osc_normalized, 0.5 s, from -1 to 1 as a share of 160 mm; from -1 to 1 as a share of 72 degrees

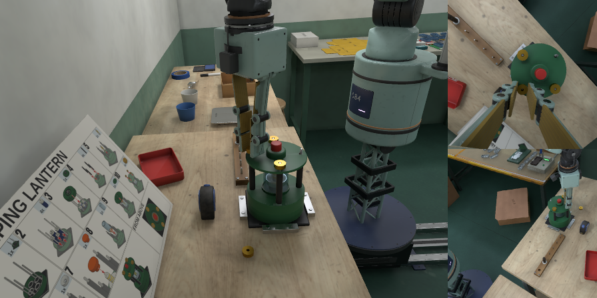R 806 429 186, 0 0 -100, -31 95 0, 23. Base. Camera 1049 998 525, -26 -83 -49, -94 33 -6

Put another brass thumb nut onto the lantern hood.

[0.001, 0.000, -0.030, 0.000, 0.000, 0.000, 0.76, 0.000, 0.000, 0.000]
